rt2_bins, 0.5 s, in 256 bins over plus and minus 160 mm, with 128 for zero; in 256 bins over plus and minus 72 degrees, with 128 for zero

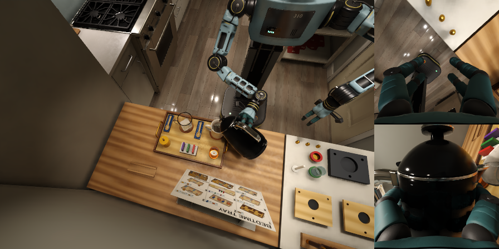R 624 -119 208, 92 -39 -6, -20 -33 -92, 112, tips 18 -65 130, 19 71 128, -19 75 125, -19 -72 127. L 446 257 141, 6 -6 -100, 69 -72 8, 47, tips 19 32 130, 19 -31 131, -19 -31 131, -19 31 131. Base. Camera 969 -211 1035, -36 -18 -92, -25 96 -9

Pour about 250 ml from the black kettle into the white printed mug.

0 132 136 122 107 141 127 17 128 128 128 128 128 128 128 128 128 128 128 128 128 128 128 128 128 128 148 128 128 128 128 128 128 128 128 128 128 128 128 128 128 128
